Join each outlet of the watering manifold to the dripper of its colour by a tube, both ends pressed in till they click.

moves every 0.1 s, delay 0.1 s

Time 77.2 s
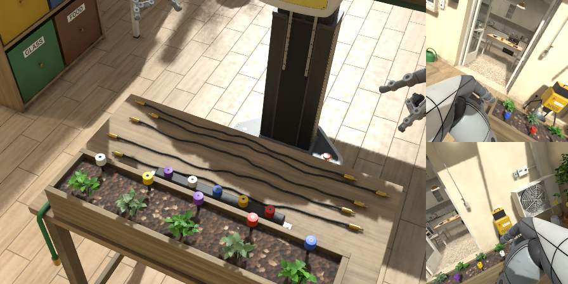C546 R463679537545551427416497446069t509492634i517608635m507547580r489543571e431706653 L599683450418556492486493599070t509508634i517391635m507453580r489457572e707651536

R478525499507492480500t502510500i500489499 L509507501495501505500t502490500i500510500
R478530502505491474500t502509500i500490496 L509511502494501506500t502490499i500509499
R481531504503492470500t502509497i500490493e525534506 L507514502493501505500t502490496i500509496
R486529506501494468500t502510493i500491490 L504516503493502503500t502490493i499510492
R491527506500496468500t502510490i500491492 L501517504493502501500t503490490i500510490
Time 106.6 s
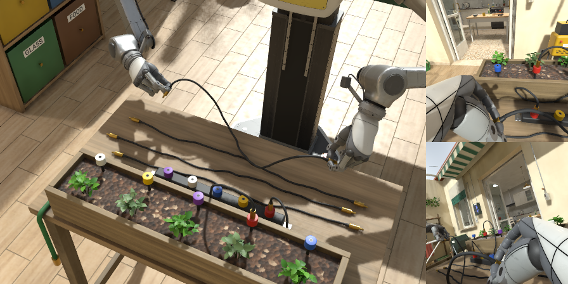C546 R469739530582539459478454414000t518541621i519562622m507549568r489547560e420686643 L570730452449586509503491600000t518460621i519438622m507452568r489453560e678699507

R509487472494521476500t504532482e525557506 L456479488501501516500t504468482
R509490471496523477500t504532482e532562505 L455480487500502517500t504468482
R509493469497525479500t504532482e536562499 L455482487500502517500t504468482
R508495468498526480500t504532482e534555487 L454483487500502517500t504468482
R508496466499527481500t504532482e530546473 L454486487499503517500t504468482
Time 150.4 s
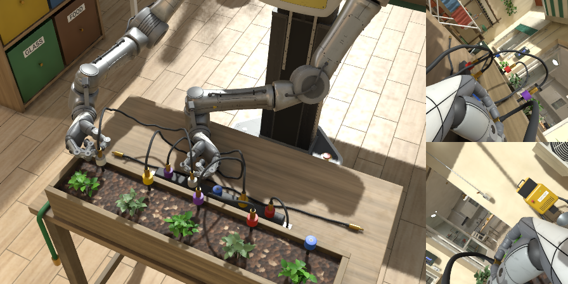C546 R430731461576501435435503424000t518540621i520562622m507548568r489546560e449727591 L486756463449501414414496551000t518460621i520437623m507452568r489453560e571732528

R502497500 L502498500
Rt500500499i500501499 Lt500500499i500500499e497495495
L502497501t500501499i500499499
R502493502 L502493501i500498499e498493492
R501489503 L502490503t500501500e499493491
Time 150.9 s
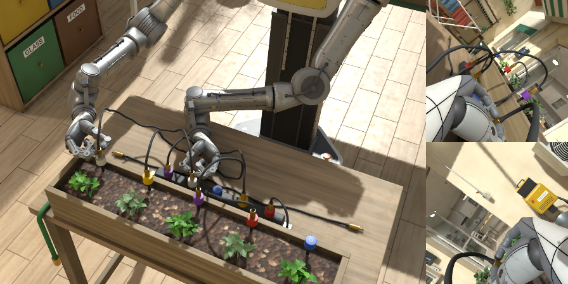C546 R430731461576501435435503424002t518538621i520564621m507548568r489546560e449727592 L486756463449501414414497551003t518462621i519435623m507452568r489453560e571731526

R500491503 L502491503i499500500e499494494
R501495502t500499501m500500501r500500501 Lt500502501i500500501m500501504r500501503
Rt499498501i499501501m500499506r500498505 Li500500501m500501507r500501505
Rt500497501i499502502r500499506 Lt500502501i500499501m500502508r500501506
Ri499502502m500500506r500499506 Lm500500507r500501506
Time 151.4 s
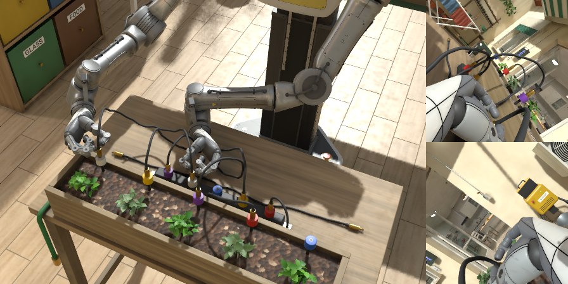C546 R429728462576501435435503424003t518537621i520564621m507548570r489546562e448726593 L486754464449501414414497551005t517464621i519434623m507453572r489454563e571729523

Ri499502501m500500506r500499506 Lt499502501m500500505r500501505
Rt500502501i500498501m499500506r500499505 Lt501498500i500502500m500499504r500502504
R501497501t500503501i500496501r500499503 L501497500t501495500i500504500e497496497
R501496501t501504500i501495500 L501496500i500504500e497495495
Rt501505500i501494500m500500501 Lt501495500i500504500e497496497
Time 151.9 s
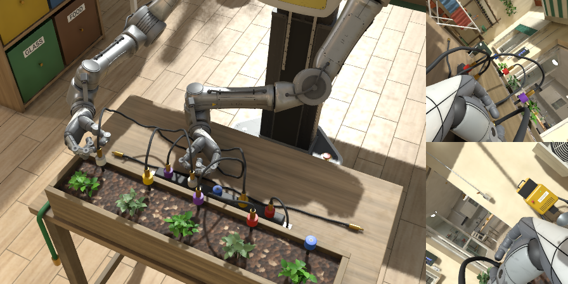C546 R429728462576501435435503424003t517537622i519565624m506547579r489544571e448726593 L486753464449501414414497551003t517463622i519435623m507453580r489456571e571729523

Rt501505500i501494499 Lt501495500i501504500
Ri500495500 Lt501495500i501505500e496496498
R502499500t501505498i501494497 Lt499500500i499500500
Rt502520491i504480488m500500498r500500497 L501500500t501494498i501506497m499500499r500500499e495494496
R502500501t504532482i507470477m500500496 Lm500500498e495493496
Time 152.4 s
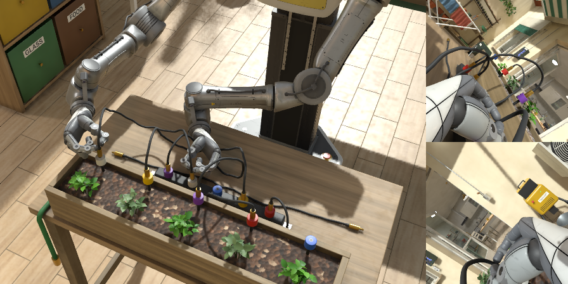C546 R429728462576501435435503424000t518541623i519560625m507547580r489543571e448726593 L486753464449501414414497551000t518458623i519439624m507453581r489457571e571727521

R501500502t505536478i508467472r500500497 L502500501m500500497r500500498e495493496
R500504502t505535478m500500497r500500497 L503503501e496496499
R499511501t505535479m500500497r500500497 L503509500e496499503
R498517500t505534479m500500497r500500497 L502513498i501506498
R498521499t505534479m500500497r500501497 L502515497t501493497i501507497m500500499r500499499
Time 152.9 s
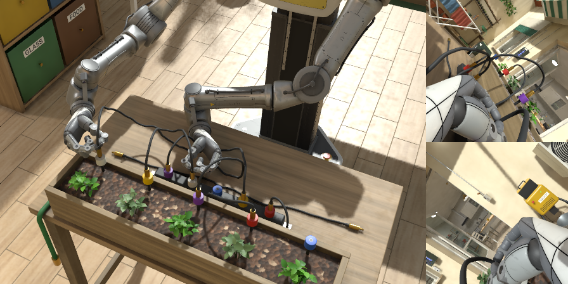C546 R429728462576501435435502424000t519543622i519559624m507547575r489543566e448726592 L487754464449500414414497551000t518457623i520439623m507453578r489457569e569725520

R497522499t505534479m500500497r500501497 L502516496
R497518498t505534478m500500497r500501497 L502514497t501491496i501508496m500500499
R498518500t505534478m500500497 Lt501490496i501508496m500500499r500500499
Rt505534478m500501497r500501498 Lt501489496i501509496
Rt505534478 Lt501489495i501510495m500500499r500500499
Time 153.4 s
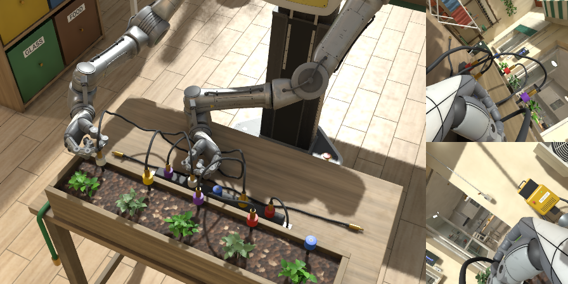C546 R429730462576500435435501424000t519544622i519560624m507547570r489545562e450726589 L487755464448499414414496552000t518458623i520440623m507453576r489456568e568725521

Rt505534478r500502499 Lt501488495
Rt505534478 Lt501487495i502511494m500500499r500500499
R498517500t505534478 Lt501486494i502512494
R499508501t505534478 L502505499t501486494i502513493
R501498501t505534478 L501498501t502485494m500500499
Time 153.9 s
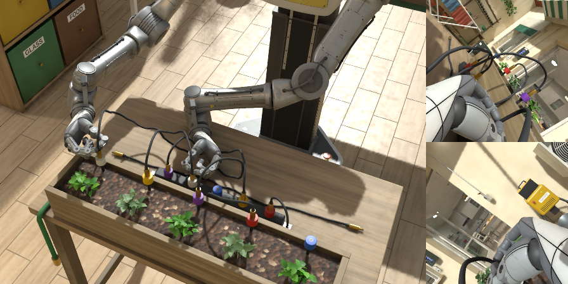C546 R429730462576500435435502424000t519544622i519560624m507548568r489547560e450726589 L487755464448499414414496552000t518458623i519440624m507453575r489456566e568725521

R502495501501500499500t505534478 L500495501t502484493i503514492r500500499
R502495502t505534479 Lt502483493i503515492
R502500502t505534479 L502499501t502483492i503516491
R501505502t505534479 L502503501t502482492m500500499
R501506502t505534479 L502504500t502481491i501517490
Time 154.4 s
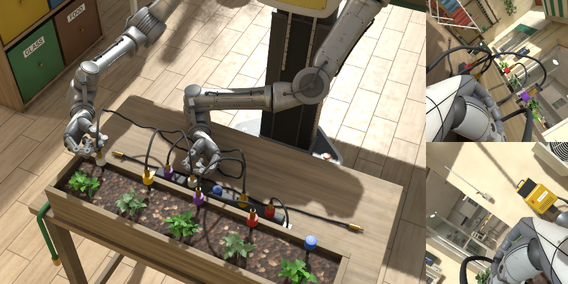C546 R429729461576500435435503424000t519544622i519560624m507548568r489547560e448727592 L486755464449501414414497551000t518457623i521441623m507453574r489456565e570726520

Rt505534479 Lt502480490r500499499
Rt505534479 Lt503479490i502519489
R500506501t505534479 L502503500t502479489i502519488m500500499
Rt505534479 Lt503478489i503520488
Rt505534478 Lt503477488i504521487
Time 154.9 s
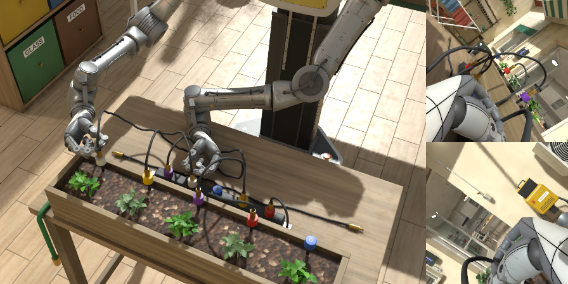C546 R429729462576500435435503424000t519544622i519560624m507548568r489547560e449727591 L487755464449500414414497551000t518457623i520441624m507453573r489455565e569726521

Rt505534478 Lt503476487i504521486r500500499
Rt505534479 Lt503475487i504522486m500500499
Rt505534479 Lt503474486i504523485
Rt505534479 Lt503474486
Rt505534479 Lt504473485i505524484
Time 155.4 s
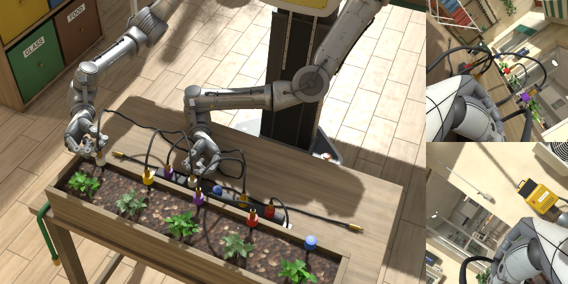C546 R429730462576500435435503424000t519544622i519560624m507548568r489547560e449727591 L487755464449500414414497551000t518457623i520441624m507453572r489455564e569726521

Rt505534479 Lt504472485i505525483m500500499r500500499
Rt505534479 Lt504472484i505525482
Rt505534479 Lt504471483i506526481
R500504501t504531481i508468475 Lt503473484i505524483
R501500501t501519489i504480486m500499504r500498503 L501500501t502485491i503514490m500500503r500501503
R501497502t499498498i500500497m500500508r500497507 L502496503501501501500t499503498i499497498m499500507r500501506
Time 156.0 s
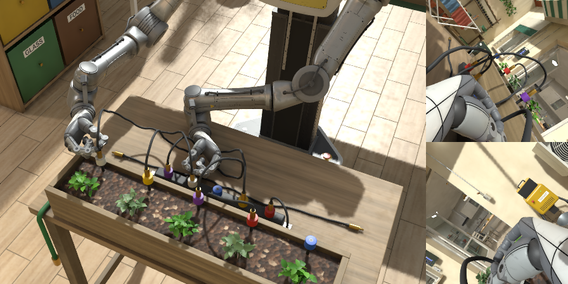C546 R429729462576500435435503424000t519544622i519560624m507548568r489547560e449727591 L487755464449500414414497551000t518457623i520441624m507453571r489455563e569726521

R498496504501500501500t498488500i499510500m500499507r500499506e493496504 L505491508501503503500t498511499i499489500m500500504r500502507
R493495508502500502500t498487501i498512501r500499506e491493505 L510484512501507507500t498513500i498488501m500502504r500501506e528511492
R489494513503500504500t498489501m500500502r500499505e489491507 L516479514502512512500t499510500m500501504r500500503
R486493515504500507500t499496500i499503500m500500502 L521477514502517517500t500503500i500497500m500500502
R484493515505500509500t500500501m500500504 L526478512502521520500m500499502
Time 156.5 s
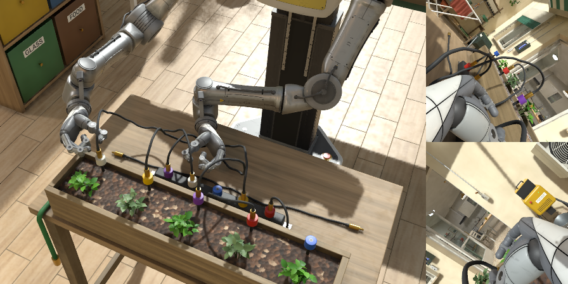C546 R426728464576504435435503424012t516531622i518571624m507547576r489544569e445725595 L489750468441498419420487559011t516469622i518429624m507454578r489457571e581730516

R484493516507500510500t500501500i500499500 L532480509503524521500i500501500
R485492516508500512500t500501500 L539482505502525520500e576494474
R488493517509499513500 L545483502501526518500e581484474
R491494516509499513500 L551485497499526514500e584475477
R493494516509499513500 L555488493498525509500e584466481
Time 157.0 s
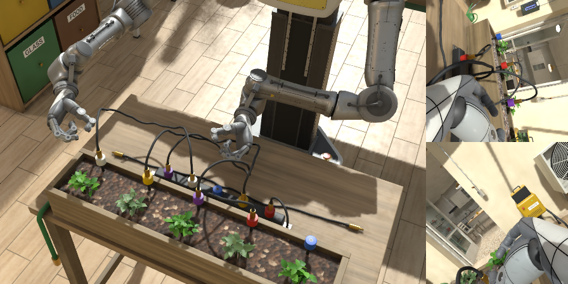C546 R417726472573527437435500424012t516531622i518571624m507547580r489543571e436717603 L505739473418477449459463583012t516469622i518429624m507453580r489456571e617729504

R496495515509499513500 L558491489496523504500e580459486
R498497516509498513500 L558494486494521501500e574456492
R500498516509498512500 L558497483492520497500e567454497
R502499516509498512500 L557498482490518493500e559453502
R504501516509498512500 L557499480488516490500e551455506
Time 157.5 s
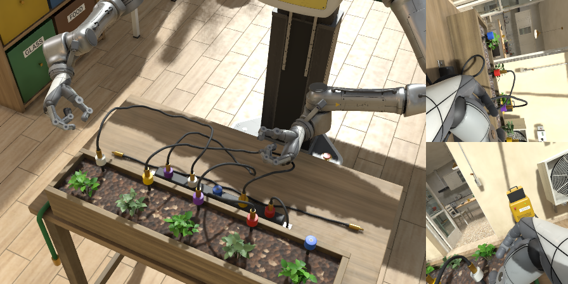C546 R414726481565552445437498423012t516531622i518571624m507547580r489543571e429709611 L533734469406469486497467594012t516469622i518429624m507453580r489456571e657709498

R506503517509497512500 L556501479487515488500e544458509
R507505518509497512500 L554503478486515485500
R509506517509497512500 L551503477485514482500
R510508517509497512500 L548504477484513480500
R510511517509497512500 L545505477484512479500
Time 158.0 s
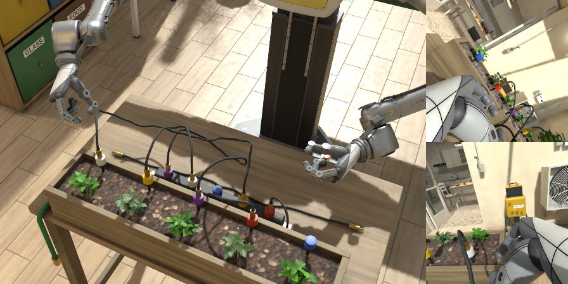C546 R416729490553573458440497420012t516531622i518571624m507547580r489543571e425704618 L561736459402494518518488598012t516469622i518429624m507453580r489456571e679687503

R510512516508497511500 L541506478483511477500
R511514515508497511500 L536507480483509476500
R511515514508497511500 L531507482483508475500
R511517514509497511500 L527508484484507474500
R511517512508496512500 L523508485485506472500
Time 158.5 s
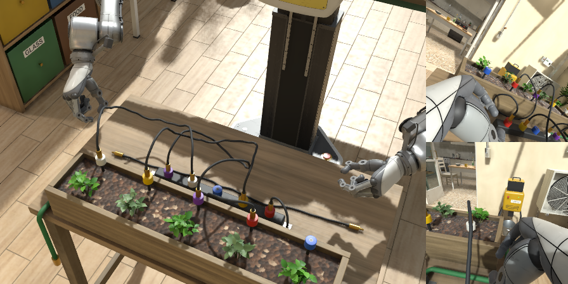C546 R421736498538588472445497417012t516531622i518571624m507547580r489543571e425703622 L582742449414541530535504594012t516469622i518429624m507453580r489456571e685671504

R512518510508496512500 L518509487485504471500
R512519508507495512500 L514510490486502471500
R512519506507495512500 L510511494487501471500
R512518504506495512500 L507511495488498470500
R513517501506494512500 L504510495488495471500
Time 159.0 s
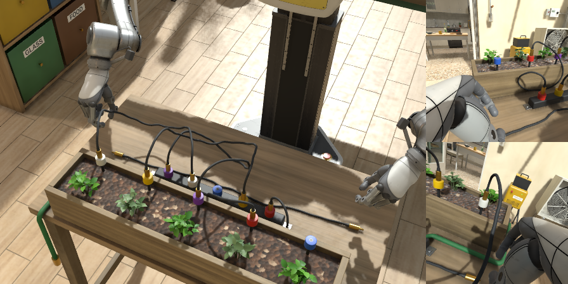C546 R427748503517598488452498412012t516531622i518571624m507547580r489543571e426705621 L593750441453587517545506589012t516469622i518429624m507453580r489456571e689672508

R513516498505494511500 L501509496489494474500
R511513496504494510500 L498508497491494477500
R510510496503495508500 L496508499493494481500
R509508496502496506500 L496506501494495485500
R507505497501498504500 L497505502496497489500
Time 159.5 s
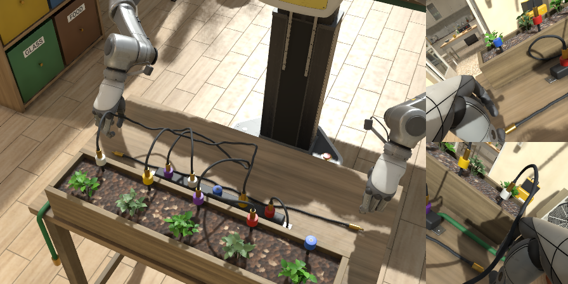C546 R431755502501600496461497408012t516531622i518571624m507547580r489543571e428708616 L595755438489599500538504593012t516469622i518429624m507453580r489456571e684680505

R505503498500499502500 L498502502498498493500
L499500501499499497500
hold
R500499501500500500500
hold
R500499501 L500500501
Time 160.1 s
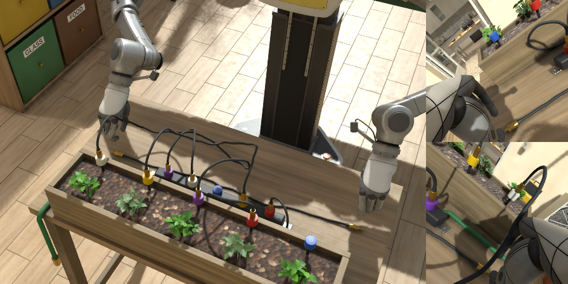C546 R433756501497600497463496407012t516531622i518571624m507547580r489543571e429710614 L595756438500600496535503594012t516469622i518429624m507453580r489456571e681683503

hold
R498499502 L499500502
R498500502
hold
L500499501
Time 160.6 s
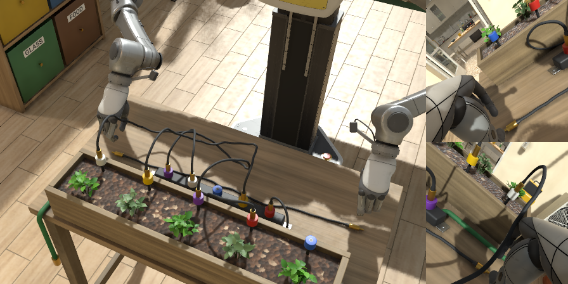C546 R433757501497600497463496407012t516531622i518571624m507547580r489543571e429710614 L595757438500600496535503594012t516469622i518429624m507453580r489456571e681684503

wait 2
R500503498 L498503499
R500509495 L496509496
R500516492e505506489 L494516494500501500500
R501521490 L493522492
R501523491 L494523493500501500500
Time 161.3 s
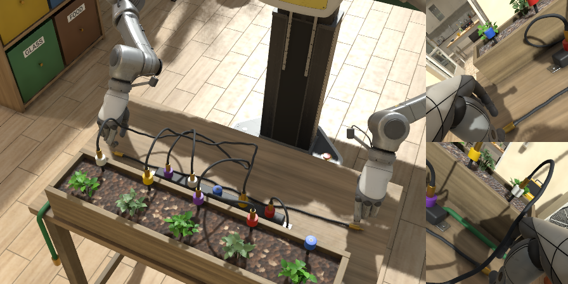C546 R433763498497600498463497407012t516531622i518571624m507547580r489543571e431712611 L592763435500600497536503593012t516469622i518429624m507453580r489456571e677689502

R500522494 L496522496499501500500
R501519497 L498518498499501500500
R501516500 L499515500
R501512500 L499511500
R499508500 L500508501
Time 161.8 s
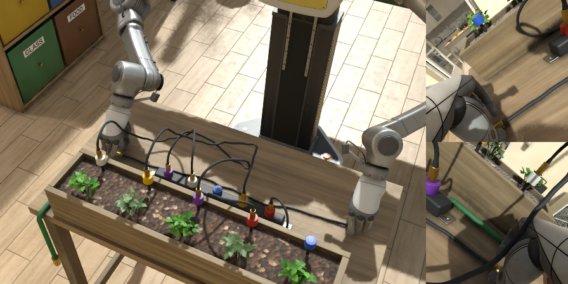C546 R433772496497600498463497407012t516531622i518571624m507547580r489543571e434716609 L591772434501600496537503593012t516469622i518429624m507453580r489456571e674695502

R499504500 L501504501
R500501501 L500501501
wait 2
R501501501i500499500 L500500501i500501500
Rt501504500i501496500 L500501501t501497500i501504500
Ri501495500 Lt501496500i501505500
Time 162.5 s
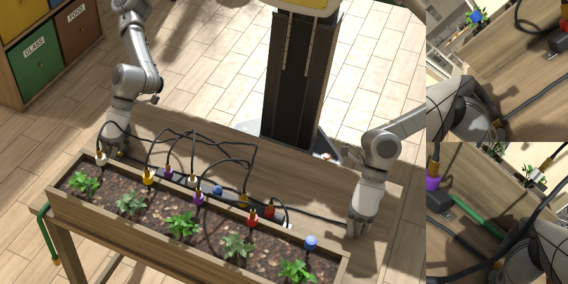C546 R433774495497600497463496407011t517531622i518570624m507547580r489543571e435718609 L591774434500600496537504593011t517469622i518430624m507453580r489456571e674697502

R500501501t501504500
Rt501504500i500495500 Lt500496500i500505500
Rt501504500 Lt501496500
Rt500504500i500496500 Li500504500
Rt500499500i501496500 Lt500499500i500504500
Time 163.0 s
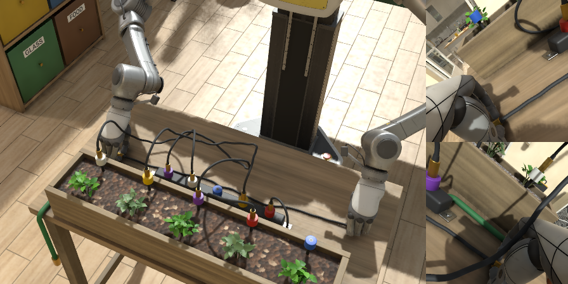C546 R433774495497600497463496407002t517537622i519564623m507547580r489543571e435718609 L591774434500600496537504593003t517464622i519436623m507453580r489456571e674697502

Rt501512495i502488494m500500499r500500499 Lt500494498i501506497r500500499
Rt503526488i505476485m500500497r500500497 Lt502480492i504519489m500500497r500500497
Rt505536480i508469476m500500496 Lt504468484i507528480
Rt504534482i507470478r500500497 Lt504466482i507530478m500500496r500500497
R501500501t504534482m500500497r500500497 Lt504467482i507530478m500500497r500500497
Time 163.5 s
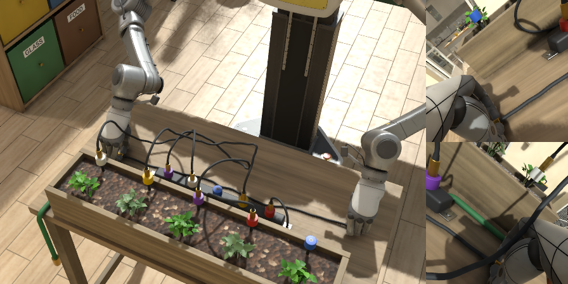C546 R433774495497600497463496407000t518540621i519561622m507547577r489543569e435718609 L591774434500600496537504593000t518460621i519439622m507453577r489456569e674697503

R502498502t504533481m500500497r500500497 L500498502t504467482m500500497r500500497
R503497505t504533481m500500497r500500497 L501496503t504468482m500500497r500500497
R507495513t504533481m500500497r500501497 L503494507t504468482i507531477m500500497r500499497
R512494521t504533481m500500497r500501497 L504493511t504468482m500500497r500499497
R518495531t504533481m500500497r500501497 L506494515t504468482m500500497r500499497
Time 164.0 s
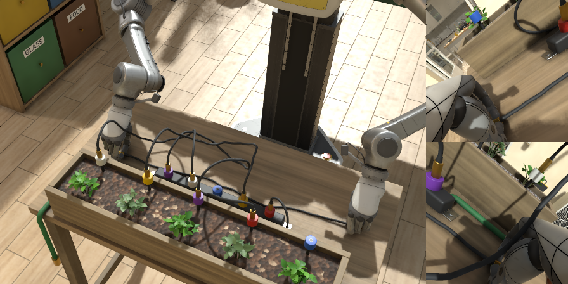C546 R434773497497600497463496407000t518540621i519561622m507547572r489544564e435718611 L592774435501600496537503593000t518459621i519438622m507453573r489456564e675696503

R523496537t504533481m500501497r500501498e498501529 L508496518t504468482m500500497
R526498542t504533481 L509498522t504468482m500499498r500499498
R528497544500499499500t504533481r500502499 L508495522501499500500t504468482m500499498
R527490542496493493500t504533481m500501499 L503485518503495501500t504468482m500498499r499498499
R525483537491488485500t504533481 L498473512505491501500t504468482e501485494
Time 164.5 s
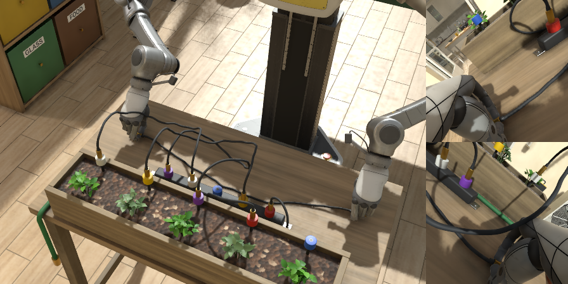C546 R446771516497600497464496407000t518540621i519561622m507548568r489546561e435719628 L595771444500600496536503593000t518459621i519438622m507452568r489454561e681694507

R521478529487485479500t504533481 L493465504506489502500t504468482e497482489
R519476521485485476500t504533481 L491463498507488504500t504468482e494482487
R518474513484487474500t504534481 L490464492508490506500t504468482e494481487
R517473508484490473500t504534481 L490465488508492507500t504468482
R517472502484492471500t504533480i507469477 L489466486508493508500t504468482
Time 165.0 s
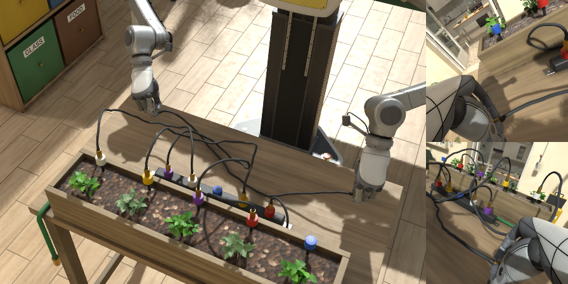C546 R460759529538590477484482403000t518541622i519562622m507549568r489547560e428702652 L591754445492599508518494598000t518459621i519438622m507451568r488453560e680684502

R517472497485494470500t504533480 L489467484507494509500t504468482
R515472492485498470500t504533481e478458472 L489468482506496510500t504468482
R514472488486501471500t504533481 L488469481506497511500t504468482
R518473485487502470500t504533481 L488471481506498512500t504468482
R521474481487504470500t504533481 L488472480505498512500t504468482
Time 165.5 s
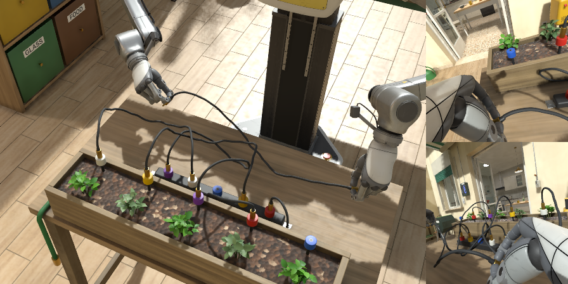C546 R470745526574556462478467408000t518541622i519562622m507549568r489547560e421687644 L585739438476595518512485598000t518459621i519438622m507451568r488453560e678678499

R523476477488507471500t504533481 L488472478504498513500t504468482
R523478474489509471500t504533481 L487474478504499514500t504468482
R524480470490512472500t504533481e528559488 L487475477504500515500t504468482
R525482467492514473500t504533481 L486477476503500516500t504468482
R526483464494516474500t504533480 L486479476503499517500t504468482
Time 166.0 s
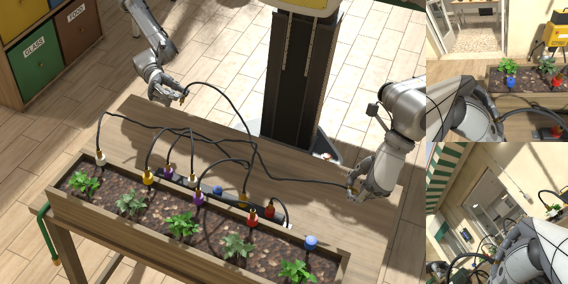C546 R483730511582499443446470422000t518541622i519562622m507549568r489547560e432715636 L576724425452584526515478596000t518459621i519438622m507451568r488453560e673676495

R527486461495518476500t504533480e548562473 L486481476503499518500t504468482
R527488458497521478500t504533481e547551461 L486482476502499519500t504468482i507531478
R527491456499522480500t504533481 L485485477501500519500t504468482
R526495455502524483500t504533481 L485488478501499520500t504468482
R525498455505525486500t504533481 L485490479501498521500t504468482
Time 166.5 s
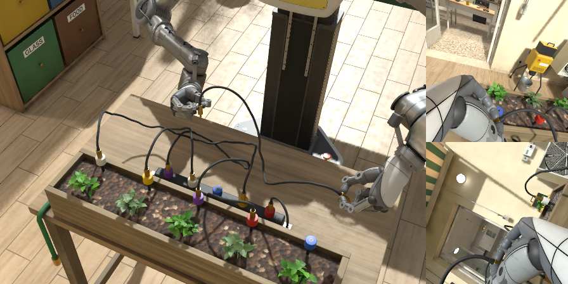C546 R493723491555467423417491444000t518541622i519562622m507549568r489547560e452737622 L568715413429565529521480596000t518459621i519438622m507451568r488453560e667680492

R523502455508527489500t504533481 L486492482500498521500t504468482
R520506457510528492500t504533481 L486495485499498521500t504468482
R517510461513529495500t504533481 L486498488499497521500t504468482
R513512465515529498500t504533481 L486500491500496521500t504468482
R509514472516526501500t504533481e556492451 L487502495500496520500t504468482
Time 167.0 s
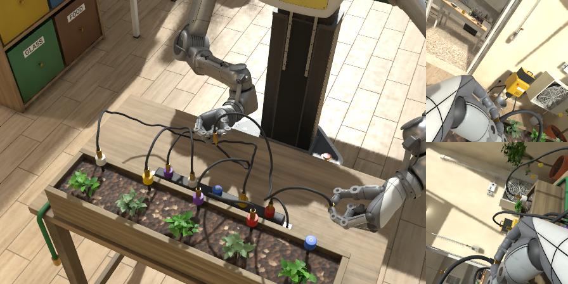C546 R502726467507473404401512490000t518541622i519562622m507549568r489547560e486749594 L560710403410534527524488596000t518459621i519438622m507451568r488453560e658693491

R506515479515522502500t504533481e538484454 L488503498499496518500t504468482
R502514485514518503500t504533481e522481459 L490505501499496515500t504468482
R500512490511515503500t504533481e513480465 L492504502499496512500t504468482
R499510494508511502500t504533481e507484473 L494503503500497508500t504468482
R500507496506507501500t504533481e504488481 L495502503500498505500t504468482
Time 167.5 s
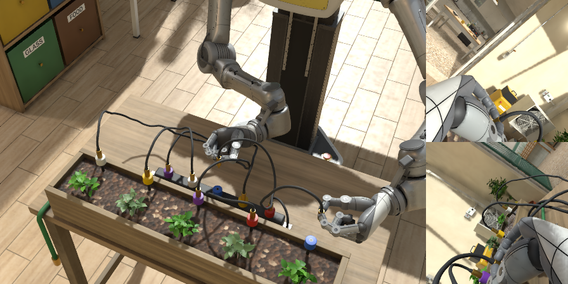C546 R504735456471496404404506529000t518541622i519562622m507549568r489547560e504742573 L555712401402506520520496598000t518459621i519438622m507451568r488453560e649709495

R500503499t504533481e503493489 L497500503500499503500t504468482
Rt504533481 Lt504468482
Rt504533481 Lt504468482
Rt504533481 Lt504468482
R499499501t504533481 Lt504468482
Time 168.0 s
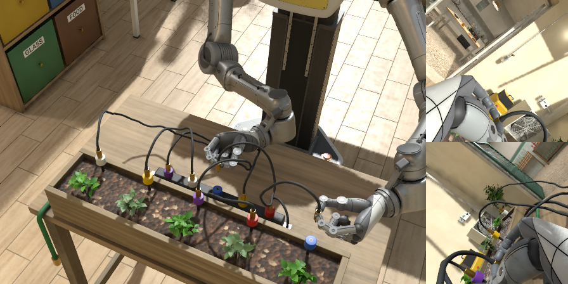C546 R503737455465501406406504535000t518541622i519562622m507549568r489547560e505739569 L554713401402501519519496598000t518459621i519438622m507451568r488453560e647712496

Rt504533481 Lt504468482
Rt504533481 L499497502t504468482
Rt504533481 Lt504468482
R499499501t504533481 L499497502t504468482
Rt504533481 Lt504468482
Rt504533481 Lt504468482
